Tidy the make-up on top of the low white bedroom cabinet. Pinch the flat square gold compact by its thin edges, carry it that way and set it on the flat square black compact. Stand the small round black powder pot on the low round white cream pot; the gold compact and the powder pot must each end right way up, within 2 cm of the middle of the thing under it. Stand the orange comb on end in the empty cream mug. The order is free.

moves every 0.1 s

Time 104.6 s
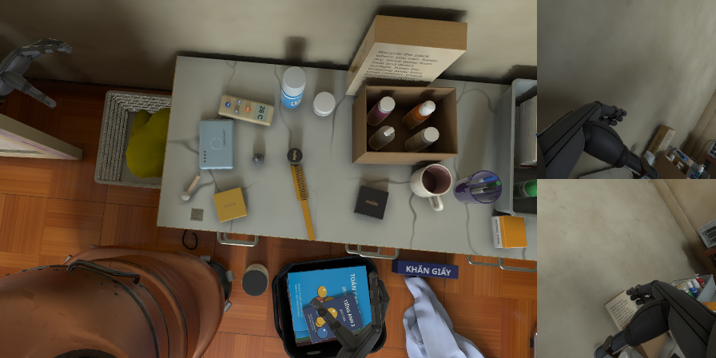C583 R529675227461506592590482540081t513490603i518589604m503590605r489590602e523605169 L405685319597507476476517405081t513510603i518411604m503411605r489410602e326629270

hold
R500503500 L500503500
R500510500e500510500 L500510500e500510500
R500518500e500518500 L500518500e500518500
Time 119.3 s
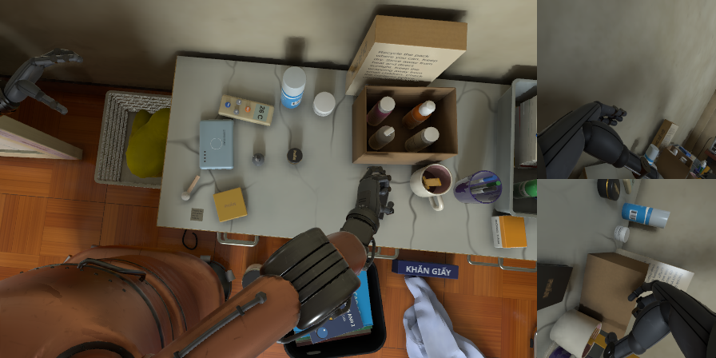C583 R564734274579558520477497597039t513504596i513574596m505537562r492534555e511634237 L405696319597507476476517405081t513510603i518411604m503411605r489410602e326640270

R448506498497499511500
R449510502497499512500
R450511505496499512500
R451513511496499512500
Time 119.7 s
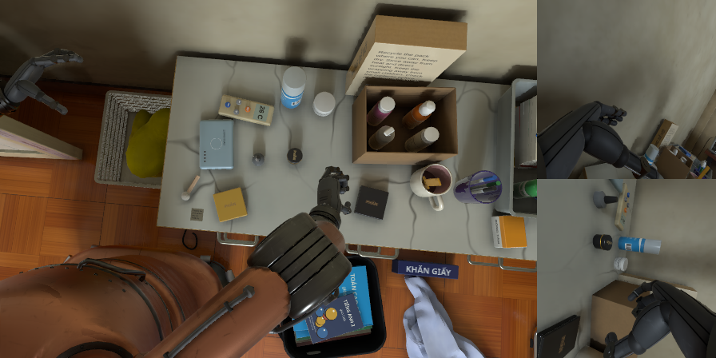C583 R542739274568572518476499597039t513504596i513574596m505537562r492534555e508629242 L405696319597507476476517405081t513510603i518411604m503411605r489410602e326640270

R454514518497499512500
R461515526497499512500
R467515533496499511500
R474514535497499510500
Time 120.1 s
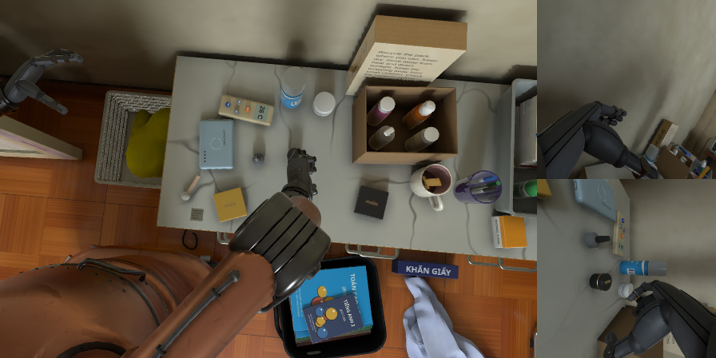C583 R522747287552584514475500597039t513504596i513574596m505537562r492534555e502630248 L405696319597507476476517405081t513510603i518411604m503411605r489410602e326640270

R480513532498499509500
R487513524498499506500
R491512516499500503500
R494508509
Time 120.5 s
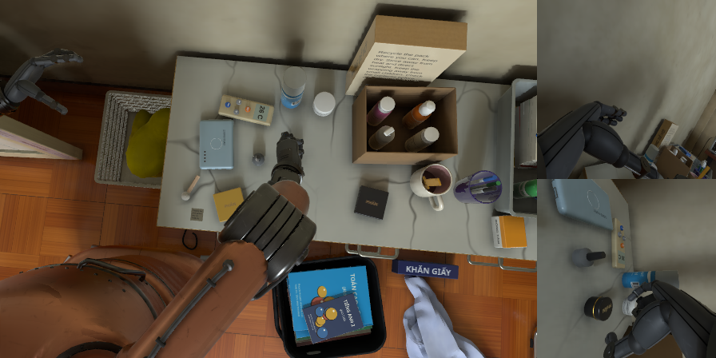C583 R516752296546588512474500597039t513504596i513574596m505537562r492534555e499636251 L405696319597507476476517405081t513510603i518411604m503411605r489410602e326640270

R498503504500500501500
hold
hold
hold
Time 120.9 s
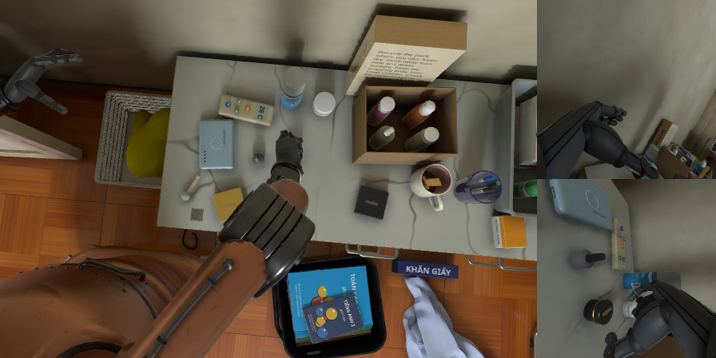C583 R516753297545588512474500597039t513504596i513574596m505537562r492534555e498636251 L405696319597507476476517405081t513510603i518411604m503411605r489410602e326640270

R502508499499500502500
R503517499499500505500
R502520500499500505500
R501519500499500503500
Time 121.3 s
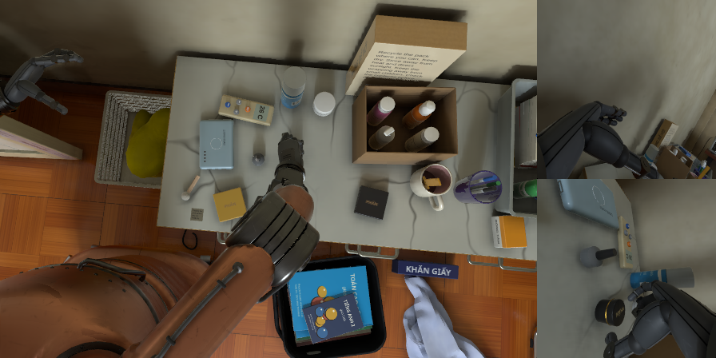C583 R517760296540591511474500597039t513504596i513574596m505537562r492534555e500642249 L405696319597507476476517405081t513510603i518411604m503411605r489410602e326640270

R501515500
R500510500
R500505500
R500502500
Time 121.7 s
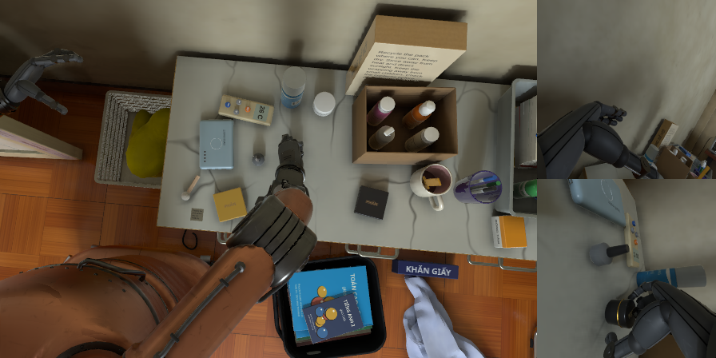C583 R517764297540591510474500597039t513504596i513574596m505537562r492534555e500647248 L405696319597507476476517405081t513510603i518411604m503411605r489410602e326640270

hold
R500500499
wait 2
Rt500503497i500495495
Rt500505495
Ri500495496
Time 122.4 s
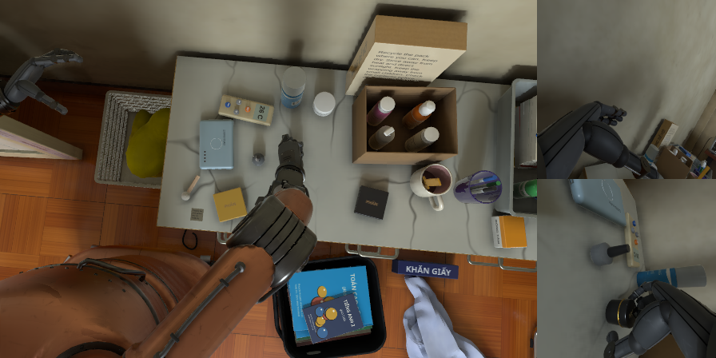C583 R517764296540591510474500597034t513507594i513570593m505537562r492534555e500647248 L405696319597507476476517405081t513510603i518411604m503411605r489410602e326640270

Rt500504497i500496499
Rt500505499i500496500
Ri501495500
Rt501505500i501495500
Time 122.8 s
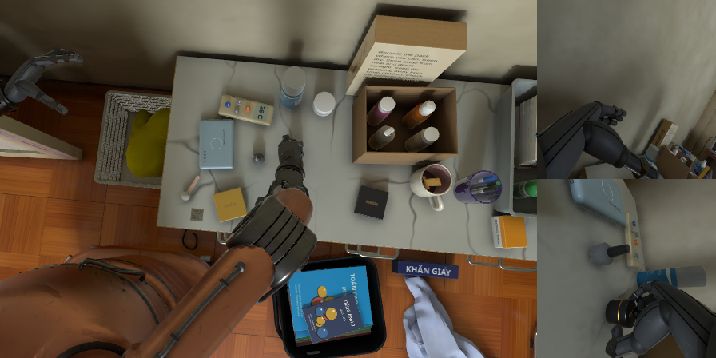C583 R517764296540591510474500597026t513512591i513566592m505537562r492534555e500647248 L405696319597507476476517405081t513510603i518411604m503411605r489410602e326640270

Rt501504500i501495500
Ri500497500
Rt500502500i500500499
Rt499500500i500497499
Rt500503499i501494498m500500498r500500498
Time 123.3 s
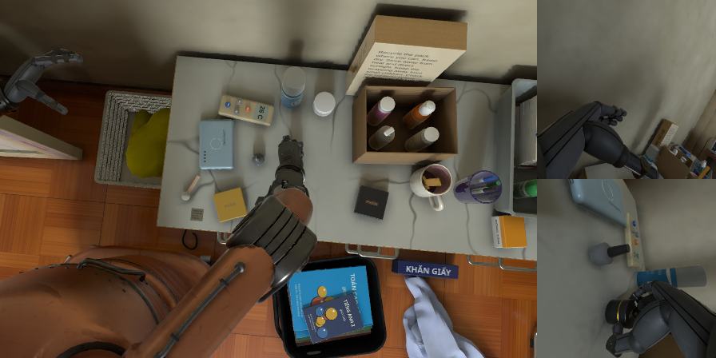C583 R517764296540591510474500597022t513515591i514563592m505537562r492534555e500647248 L405696319597507476476517405081t513510603i518411604m503411605r489410602e326640270

R500499500t500505498i501491497m500500497
R500492500i501493498r500500497
R501482502t501507498i501493498m500500497
R502470504500502500500t501504499i501496499m500500497r500500498
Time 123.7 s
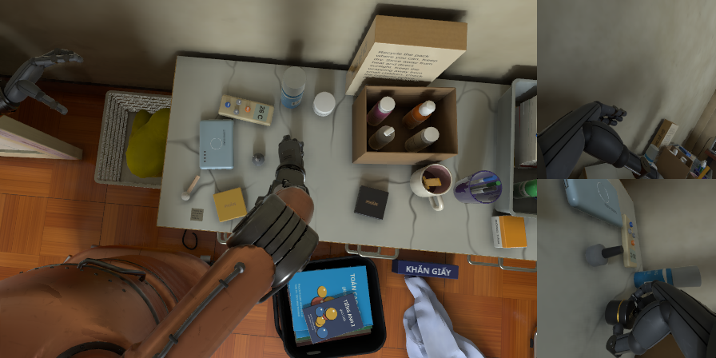C583 R517760297540591510474500597021t513516590i514561591m505537559r492534553e500644248 L405696319597507476476517405081t513510603i518411604m503411605r489410602e326640270

R504462507500504500500i500496500r500500498
R508456514500505500500t500503499m500500497r500500498
R512455521500506500500r500500498
R516458528500507501500i501495498r500501498
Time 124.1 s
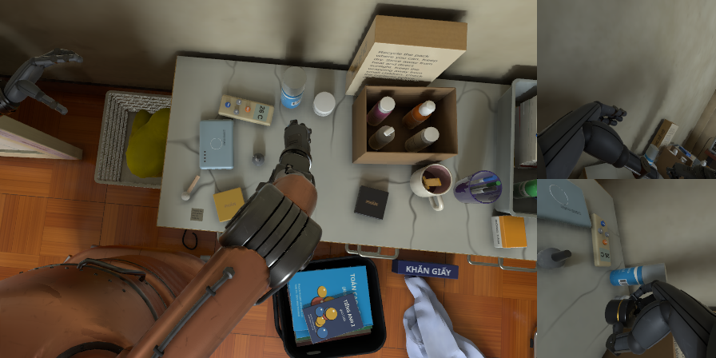C583 R520745301540591508480500598020t514516590i514562592m505537556r492534551e499628250 L405696319597507476476517405081t513510603i518411604m503411605r489410602e326640270

R519464533500507501500
R522472538500507500500
R524483541500508500500
R521506537500508500500
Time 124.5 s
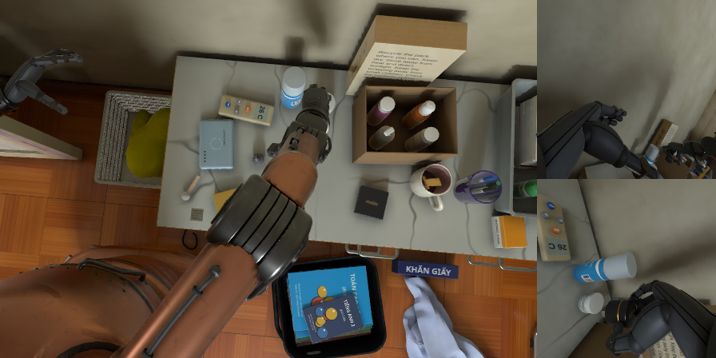C583 R530731319540592503493500600020t514516590i514562592m505537555r492535549e496625253 L405696319597507476476517405081t513510603i518411604m503411605r489410602e326640270

R518527529500507499500i501494499
R512538518500506499500t499503499
R506539509500505500500t499504499i501493498m500501499r500501499
R503534503500503500500t499505499i501492497m500501498
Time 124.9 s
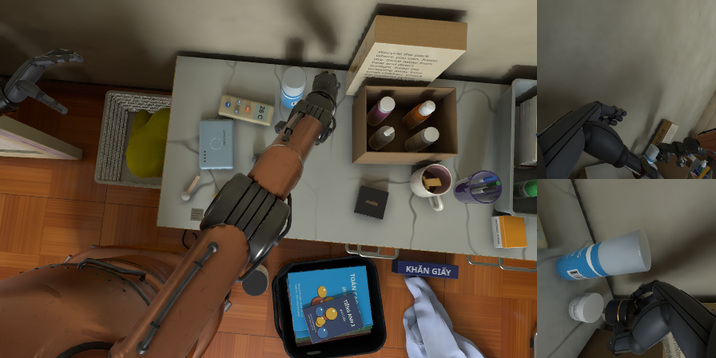C583 R535744328540592499502501600020t514516590i514561592m505537555r492535549e491648255 L405696319597507476476517405081t513510603i518411604m503411605r489410602e326640270

R501526501i501491497r500501498
R501517500501501499500i501492498
R500511499t500502499i501495499
R500506500m500500501r500500501
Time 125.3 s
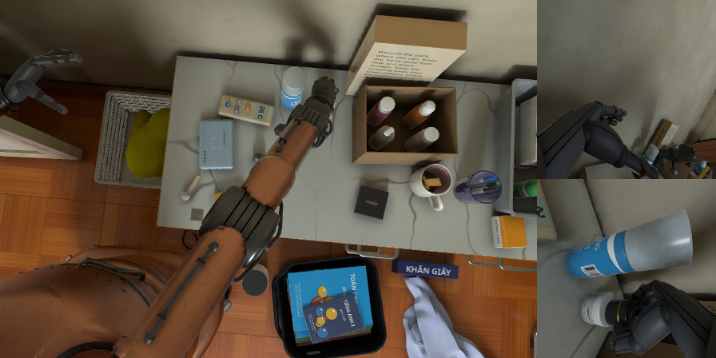C583 R535752328541591498504500600021t513516591i514561592m505538553r492536547e488661253 L405696319597507476476517405081t513510603i518411604m503411605r489410602e326640270

R500503500
Rr500499502
Rm500500501
R500500499
hold
Ri500496499
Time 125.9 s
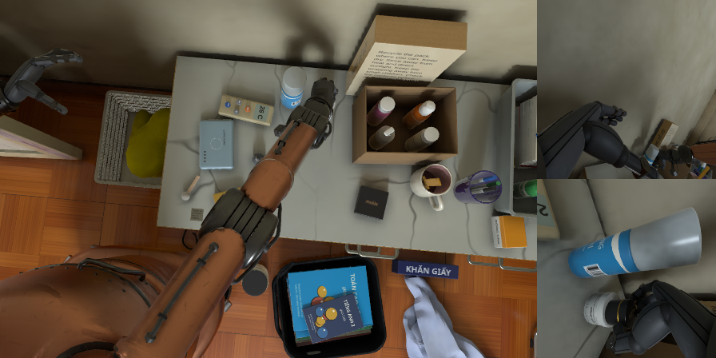C583 R535754328541591499504500600021t513516591i514561592m505538555r492535549e488662252 L405696319597507476476517405081t513510603i518411604m503411605r489410602e326640270

Rt500501500i500499500
R500499500t500499500i500501500
R500498500t500496500i500503500
Rt499494500i500505500
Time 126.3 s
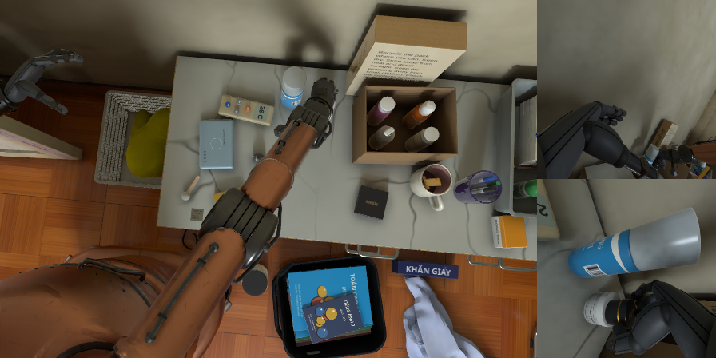C583 R535754328541591499504500600023t513515591i514563592m505538555r492535549e488662253 L405696319597507476476517405081t513510603i518411604m503411605r489410602e326640270

Rt499488506i499516508m500499503r500499503
R500497500t499486511i499521512m500500505r500499504
R500490499t500482512i500521509m500500505r500499505
R499482497t501485507i500511503m500500504
